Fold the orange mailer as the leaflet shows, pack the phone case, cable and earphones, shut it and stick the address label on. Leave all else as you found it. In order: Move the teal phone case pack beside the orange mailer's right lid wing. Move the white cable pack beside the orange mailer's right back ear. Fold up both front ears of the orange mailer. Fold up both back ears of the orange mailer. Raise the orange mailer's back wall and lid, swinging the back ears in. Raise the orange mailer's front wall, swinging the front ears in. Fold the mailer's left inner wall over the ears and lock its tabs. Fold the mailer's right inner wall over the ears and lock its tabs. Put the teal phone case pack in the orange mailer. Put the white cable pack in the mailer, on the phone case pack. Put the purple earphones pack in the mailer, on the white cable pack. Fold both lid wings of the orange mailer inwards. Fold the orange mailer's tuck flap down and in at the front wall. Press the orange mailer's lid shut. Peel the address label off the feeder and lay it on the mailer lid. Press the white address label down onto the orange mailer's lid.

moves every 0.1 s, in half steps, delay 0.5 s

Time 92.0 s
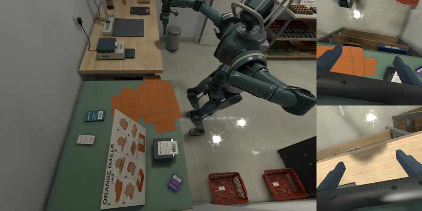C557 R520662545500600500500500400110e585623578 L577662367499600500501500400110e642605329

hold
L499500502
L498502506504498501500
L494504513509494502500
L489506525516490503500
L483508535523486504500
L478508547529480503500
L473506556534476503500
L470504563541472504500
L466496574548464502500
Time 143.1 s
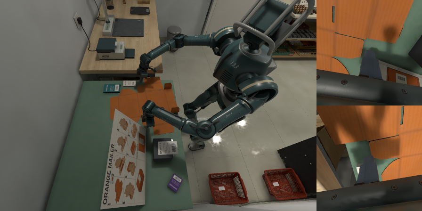C557 R474711444480598495522500402000e545651493 L495712350500600500521500402000e562652317

R503506487493500499500 L496508517
R503498484490500497500 L496500520
R503488487488500498500 L497490516
R501476493488500498500 L499480510
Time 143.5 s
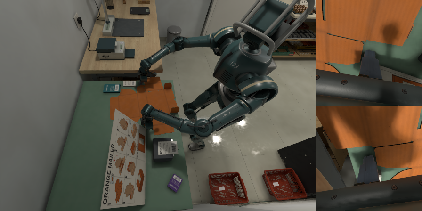C557 R473721447477597507521512403000e544654488 L494722350500600500521500402000e561655320

R502470488488500498500 L500470513
R503470484491498498500 L498468514
R503476484494498498500 L497474513
R500494497498500499500 L499494502
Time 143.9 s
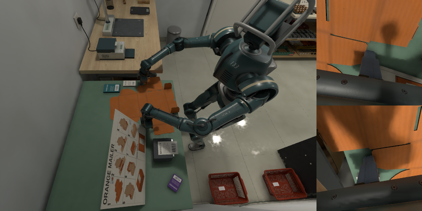C557 R474720445478598502521507402000e545655490 L493722351500600499521499402000e561655322

R497518510502500501500 L503516490
R498534512504500501500 L502532488
R500536506 L501532496
R500524500 L499506507
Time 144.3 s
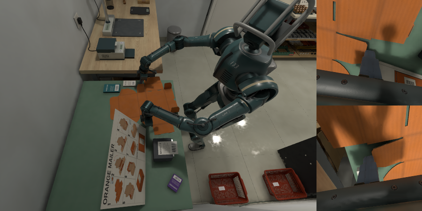C557 R474715444479598498521502402000e545653491 L493716353500600499521499402000e560653321

L497476516
L494458526504500501500
L492458538512500502500
L489466556519500503500e492488509
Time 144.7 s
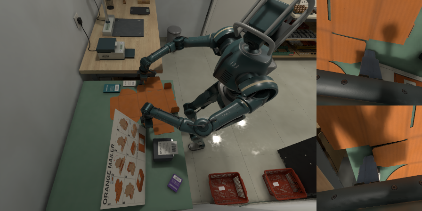C557 R474720446479598500521504402000e545655490 L493721351500600500520500402000e561655321

R502502494500498500500 L487478573525500505500
L486496588525502505500
L485518595523502504500
L483524569517500504500
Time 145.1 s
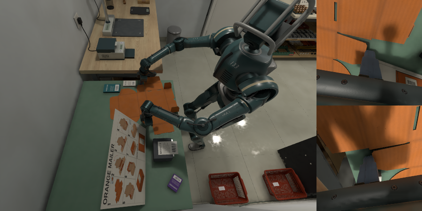C557 R473721447479598500520505402000e545656490 L492715355500600503521503402000e560653322

L489538562516500503500
L493546539
R501498493497500500500 L496542520
R502484486493500499500 L498526509
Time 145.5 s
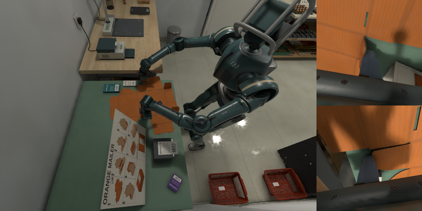C557 R474721447479598501521506402000e545655490 L489712369497599517520517404000e558654327

R503468479488500498500e498484509 L499510502
R506460465487498497500
R508458454484498497500
R512468437480498496500
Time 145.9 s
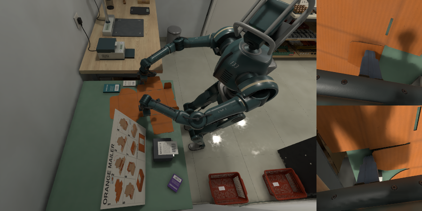C557 R474721446479598501521505402000e545655490 L488720378496597523520524405000e557658333

R516480422475498495500
R521502410475496492500
R514510422478500495500
R512522434483500496500
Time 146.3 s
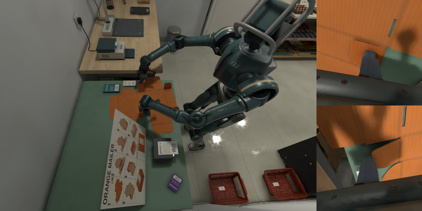C557 R474713443480598494520498402000e545652492 L487720378495597523520524405000e557658334

R510536445488500498500
R507542464
R504540480
R502526491498498499500
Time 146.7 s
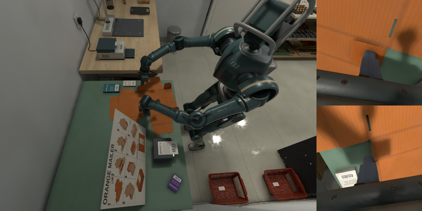C557 R478711427483596478520481404000e544655488 L487720378495597523520524405000e557658334

hold
R500508500
R502504501501496498500 L500508503
R510478506506476492500e490476497 L499494502
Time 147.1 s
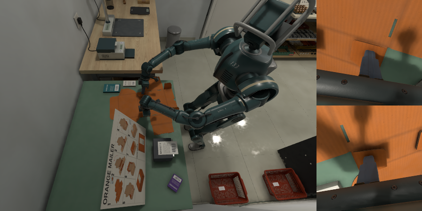C557 R480719418484595473520476405000e545659483 L487720378495597523520524405000e557658334

R521452510512452486540 L498478499
R528442508513438488540 L497464495497500500500
R536456501514434493540 L497458492
R538476496513434498540 L495460493
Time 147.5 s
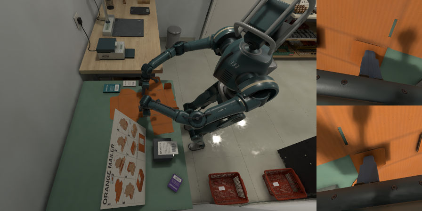C557 R480719418485595472522476405000e545660482 L487720378495597523520524405000e557658334

R540492490512434502540 L495462493498500499500
R544502485510434506540 L498462493496500499500e494476495
R543506484509436508533 L497464492496500499530e493472496
R543508484506436508500 L495464485491500498500
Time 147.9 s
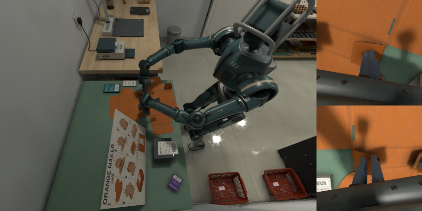C557 R485710419501598479556482419019e542652480 L487714378495597522520523405000e557656332

R544510482506434508500 L493468481487500497500
R546512484509434508500e498496499 L493476481483500496500
R544514479509436508500e498494496 L493484478481500497500
R540528471506442508500 L493488478480500496500
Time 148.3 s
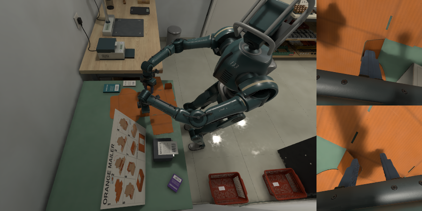C557 R494709417505599489588490453055e541652479 L486706376496598520520521404000e555651331

R537544466503452505500 L493490478481500497500
R522534477503474503500 L495494488488500498500
R506514490502492501500
hold
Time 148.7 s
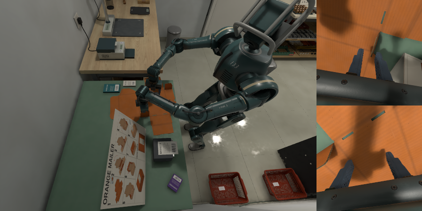C557 R503711413502600497600498499070e541651479 L485701372498600509521509403030e553646334

hold
hold
hold
R502508501 L499522502500502500493
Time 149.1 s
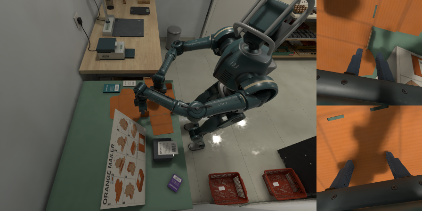C557 R508718408500600500598500521070e542654475 L484699369500600500521500402030e552644338

R502518501 L496542505
R499524502 L495550506500502500493
R498524499 L496544505500502500493
R500522500 L499542502
R501530498 L499536502
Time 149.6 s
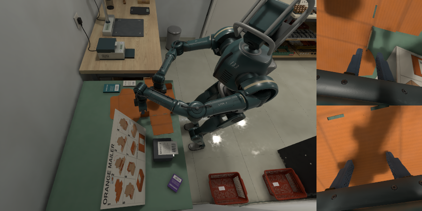C557 R508718408500600500598500521070e542654475 L484701369500600500520500402029e552644338

R503532500 L498524499
hold
L496504499
L496502499500500500494
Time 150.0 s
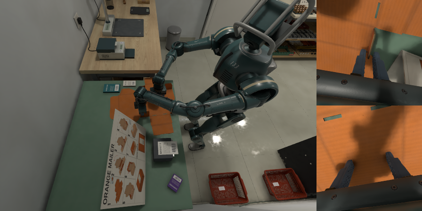C557 R508721408499600500598501521070e542656475 L483710370500600500519500402016e552648342

L497502500
hold
L497502500500500500497
hold
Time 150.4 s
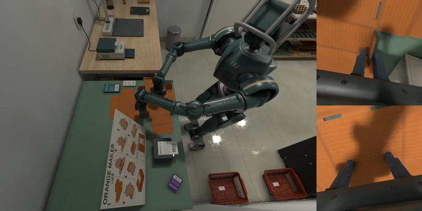C557 R508721408499600500598501521070e542656475 L483713370500600500519500402016e552650343

L496504499500500500497
hold
hold
L499502502
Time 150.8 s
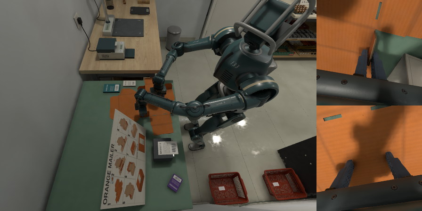C557 R508721408499600500598501521070e542656475 L484713370500600500519500402004e552650342

L510492503499500507500
L526482506497500516504
L543478511497500519500e522496419
L552482513499500517500
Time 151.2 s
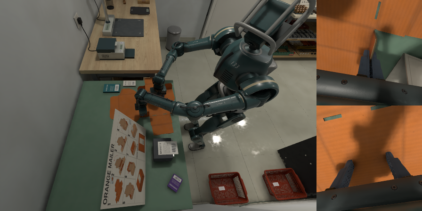C557 R508721408499600500598501521070e542656475 L484713370500600500519500402002e552650342

R500532500 L554490514499500517500
L557500517499502517500
L557510517500504516504
L557520517500504516500
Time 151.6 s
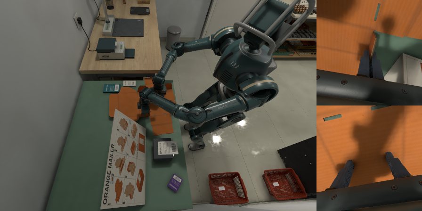C557 R508721408499600500598501521069e542656475 L487710370487599496519499402003e556650330

L554532517498504514500
L550540516498504514500
L544548516499504510500
R499528502500502497538 L538552514500504503500
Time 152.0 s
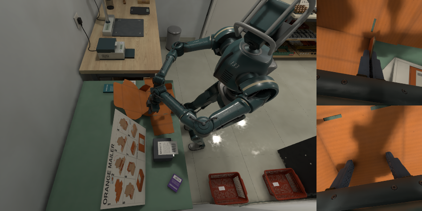C557 R509721408499600500598501522069e542656475 L497708372470595493520499402003e561651318

R499504502 L525542511
R499472504501502496500 L513526509
R497438521503502487500
R502418544504502477500
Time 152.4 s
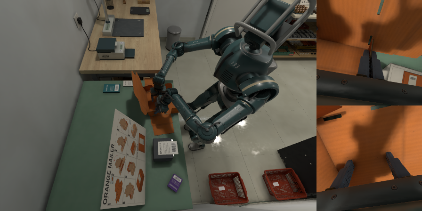C557 R509721408499600500598501522069e542656474 L506713374456590491521500402003e566656314

R502418562506502468500e492456525
R500424571507502467500 L505516504500502497500
R495444583506502474500
R490468592503500484500
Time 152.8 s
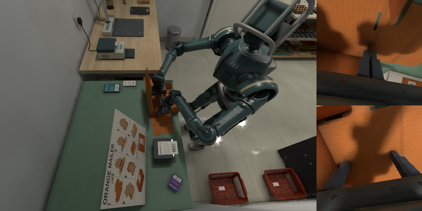C557 R509715410504600501598496521099e541653476 L508716375456589491520500402003e567658313

R490488565502500491500
R495498525
R499502502
R498502499500500500500
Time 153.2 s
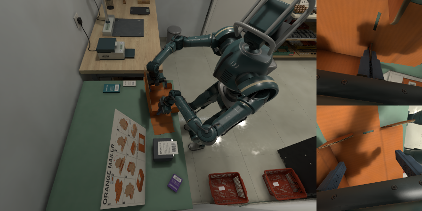C557 R509699425524597505595476519107e540646482 L509716375456590491520500402002e567658314

L504514501500502497490
R497508500
R496514499
R496520499
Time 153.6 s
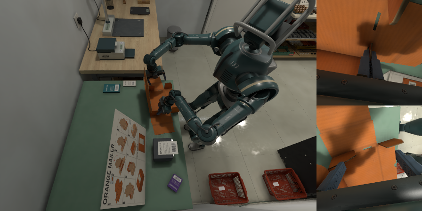C557 R508698433527596505594472519107e541645487 L509716375456589491520500402002e567658314

R496520499
R501520498
R507520498 L504514501500502497511
R507522498
hold
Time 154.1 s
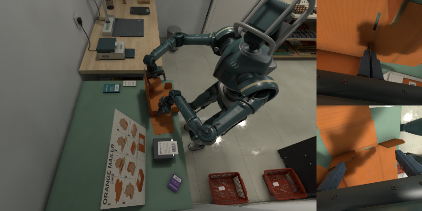C557 R507699433527596505594472519107e541646487 L509716375456589491520500402002e567658314

hold
L498498499500500500517
L497464497
L498426499e491462489
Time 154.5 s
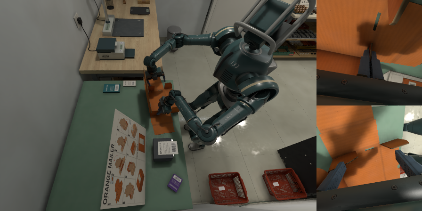C557 R507702433525597505595474518107e542647487 L509718375457590492519500402011e567658314

L523410504498500509500e494456482
L558420510497500519500
L589456516494500529500
R507516498 L609490520492500538500
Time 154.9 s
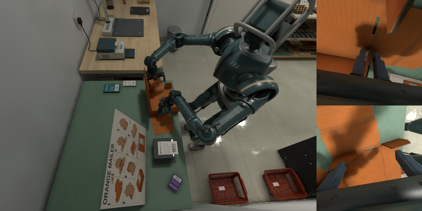C557 R507702433524597505595475518107e542647488 L510717375457590492519500402026e567657313

L622508523492500543500
L618506522493500542500e496556541
L576502515497500529500e492536538
L529502506
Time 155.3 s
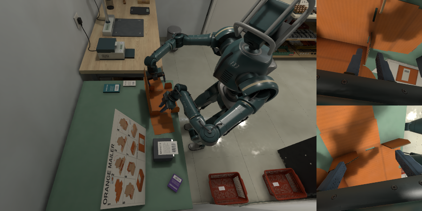C557 R507702433524597505595475518107e542647488 L517700376448585490519500402030e567652310

hold
hold
hold
hold
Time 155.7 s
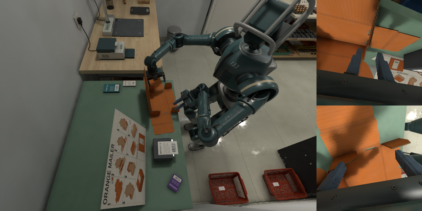C557 R507702432524597505595475518107e542647488 L542700381426566486518500402030e567661316

L496502499
L494502500
hold
hold
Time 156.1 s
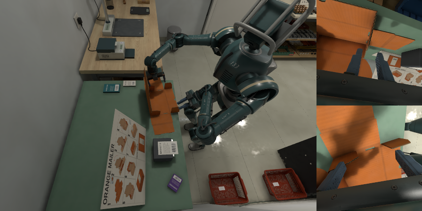C557 R507702432524597505595475518107e542647488 L543700381425564486519500402030e567662316

hold
L500526506499500507496
L500550513497500516482
L494556510497500516500
L483550504499500510500e504516511
L474542499
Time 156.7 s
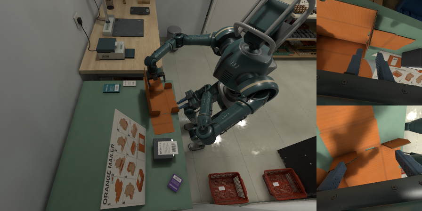C557 R507702432524597505595475518107e542647488 L543700381425564486519500402030e567662316

L471534497500500500488
L480520496
L489512501
hold
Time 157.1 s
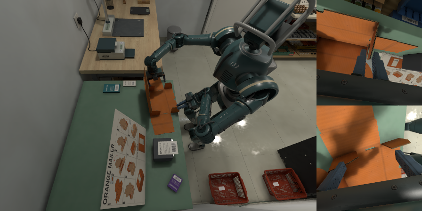C557 R507702432524597505595475518107e542647488 L542709383419557484519500402012e568668320

L488510505504502495500
L480508504508502472500
L473504504513502445500e496456465
L470504501517502433500e497448463
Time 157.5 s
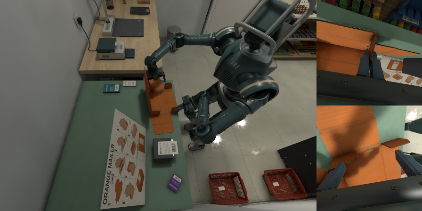C557 R507702432524597505595476517107e542647488 L539714382419556483520499402003e568668320

L470506501517500433500e498456469
L470510501516500432500e497468482
L469512500517498431500e494476495
L469516500517498433500e489484507
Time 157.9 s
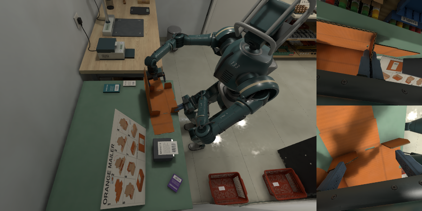C557 R507702432524597505595476518107e542647488 L538713382426566483520497402002e568663317

L472520499516498435500e485498521
L473524501515498436500
R506518500499498492497 L475524502514498441500
R506522500497498503500 L483522504510498464500
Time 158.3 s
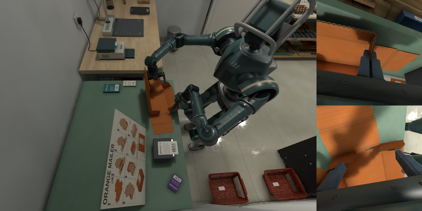C557 R507702433523597505595476517107e542647488 L534711381467594491518497402002e566655313

R506528500497498516496e509504529
R507528498495498522500
R507526498494498516500 L498518506500498503511
R507520498498498506500
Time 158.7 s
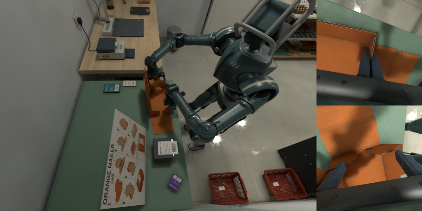C557 R507702433524597505595476518107e542647488 L528712380516599502518499402002e562654319

R504518501498498499500
L499498502
R502518501500498500495 L497496500502498501513
R500520500500500503500 L495490493
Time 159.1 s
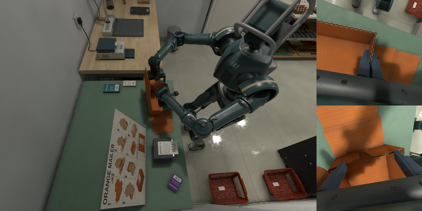C557 R507704432508600502598492518102e544647495 L527712380527596504518499402004e561655321

R496522499500500506484 L493478486
R491526498499500507500 L493446484
R487528497498500509474 L494420479499500502494
R487532497498500506500 L487438447498500509500
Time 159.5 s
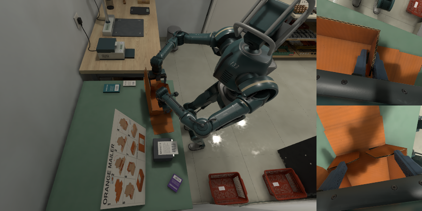C557 R508704432507600501598493519102e544647495 L527714381526596504518500402017e561655321

R491532498499500502500 L481476408497500516500
R497530497 L479500385497500519500e548478425
L479508382496500520500
L477510386496500520500
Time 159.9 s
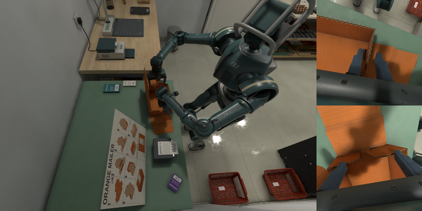C557 R506704432505600501598495519098e544647495 L526706378525597505519500402026e561651318

L477518388496500517490
L483546409497500513500
L491572437498500509500
L496558468499502504500
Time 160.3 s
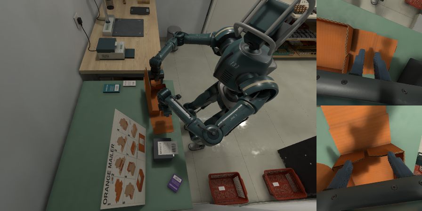C557 R505705431504600501598496519076e544648494 L523700358514599503519500402020e571646303

hold
hold
hold
hold
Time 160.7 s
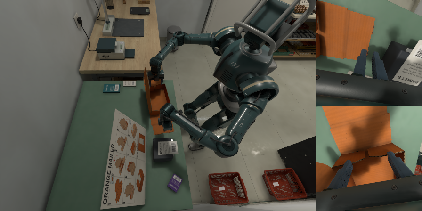C557 R504705431503600500598497519076e544648494 L520707337502600500519500402010e581648295

hold
L497536500500498500500
L498566499
L501566498
